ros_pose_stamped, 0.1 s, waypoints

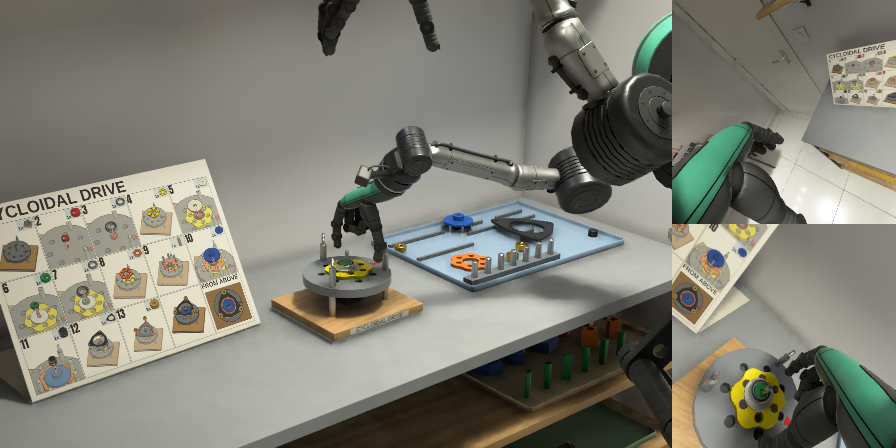R 541 -326 916, 1 0 -100, 71 -71 1, 53, tips 15 1 124, 15 95 125, 6 43 74, -10 40 66, -21 39 59. L 541 188 1365, 0 0 -100, -100 0 0, 96, tips 15 12 123, 21 -106 124, 4 -106 125, -13 -107 122, -28 -104 102. Base. Camera 624 1385 1572, -2 -94 -34, -100 3 0
right_pose: {position: {x: 0.5406, y: -0.3260, z: 0.9163}, orientation: {x: 0.924, y: 0.383, z: 0.006, w: 0.003}}
right_gripper: {position: 0.0533}
right_thumb: {thumb_x: 0.0152, thumb_y: 0.0008, thumb_z: 0.1238}
right_index: {index_x: 0.0151, index_y: 0.0947, index_z: 0.1252}
right_middle: {middle_x: 0.0064, middle_y: 0.0435, middle_z: 0.0739}
right_ring: {ring_x: -0.0098, ring_y: 0.0403, ring_z: 0.0660}
right_little: {little_x: -0.0211, little_y: 0.0394, little_z: 0.0592}
left_pose: {position: {x: 0.5407, y: 0.1882, z: 1.3653}, orientation: {x: -0.707, y: 0.707, z: 0.002, w: 0.001}}
left_gripper: {position: 0.0960}
left_thumb: {thumb_x: 0.0151, thumb_y: 0.0120, thumb_z: 0.1231}
left_index: {index_x: 0.0211, index_y: -0.1057, index_z: 0.1242}
left_middle: {middle_x: 0.0040, middle_y: -0.1062, middle_z: 0.1253}
left_ring: {ring_x: -0.0125, ring_y: -0.1069, ring_z: 0.1215}
left_little: {little_x: -0.0281, little_y: -0.1044, little_z: 0.1022}
base: {forward: 0.0000, left: 0.0000, turn_left: 0.000}

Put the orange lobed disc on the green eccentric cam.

right_pose: {position: {x: 0.4988, y: -0.3429, z: 0.9289}, orientation: {x: 0.947, y: 0.322, z: 0.005, w: 0.003}}
right_gripper: {position: 0.0625}
right_thumb: {thumb_x: 0.0153, thumb_y: -0.0061, thumb_z: 0.1246}
right_index: {index_x: 0.0150, index_y: 0.1000, index_z: 0.1257}
right_middle: {middle_x: 0.0064, middle_y: 0.0442, middle_z: 0.0726}
right_ring: {ring_x: -0.0099, ring_y: 0.0403, ring_z: 0.0659}
right_little: {little_x: -0.0208, little_y: 0.0394, little_z: 0.0593}
left_pose: {position: {x: 0.5402, y: 0.1880, z: 1.3658}, orientation: {x: -0.707, y: 0.707, z: 0.000, w: 0.000}}
base: {forward: 0.0001, left: -0.0002, turn_left: 0.001}
